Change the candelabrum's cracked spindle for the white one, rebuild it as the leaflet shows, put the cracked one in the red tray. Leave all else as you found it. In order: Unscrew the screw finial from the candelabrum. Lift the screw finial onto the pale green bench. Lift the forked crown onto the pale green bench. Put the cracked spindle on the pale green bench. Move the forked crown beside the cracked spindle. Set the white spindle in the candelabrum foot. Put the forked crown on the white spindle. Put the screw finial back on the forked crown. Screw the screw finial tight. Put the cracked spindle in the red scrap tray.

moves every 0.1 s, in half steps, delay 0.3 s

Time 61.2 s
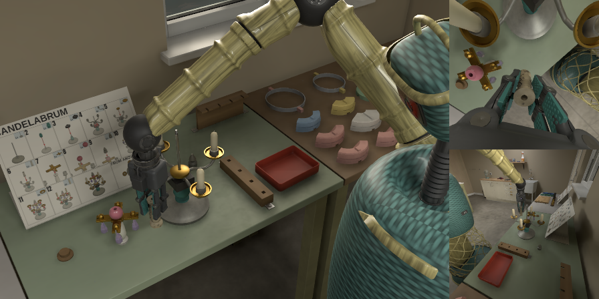C537 R450726478501600500588500453026e542604512

R502542500
R500526498
R500514498
R500506500
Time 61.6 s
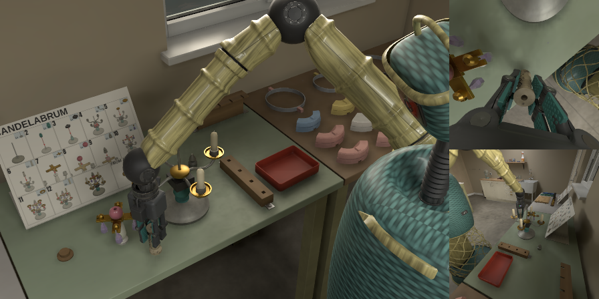C537 R449741474500600500588500453026e536609511

R500504500
R500502500
hold
hold
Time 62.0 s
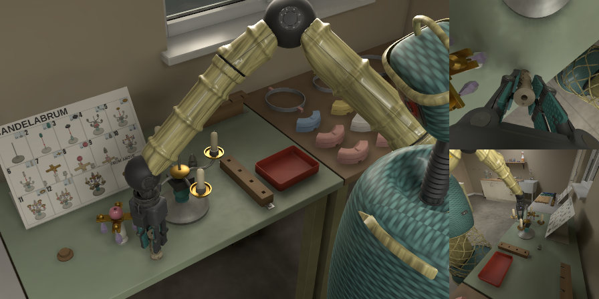C537 R449746474500600500588500453026e534611510

hold
hold
hold
R500500502
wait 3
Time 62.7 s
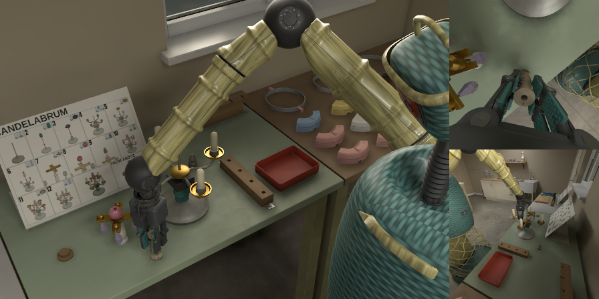C537 R449746474500600500588500453026e534611510

R500502498
R500504498
R500500500
hold
hold
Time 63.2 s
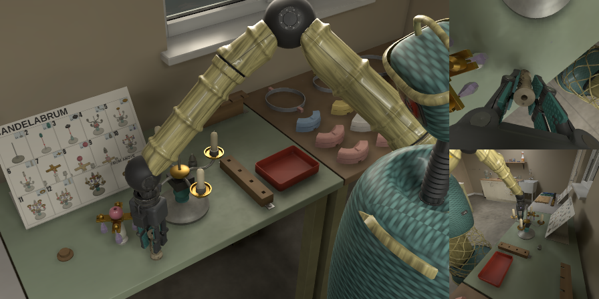C537 R449746475500600501588500453026e534611510

hold
hold
hold
R500500498500500500530
hold
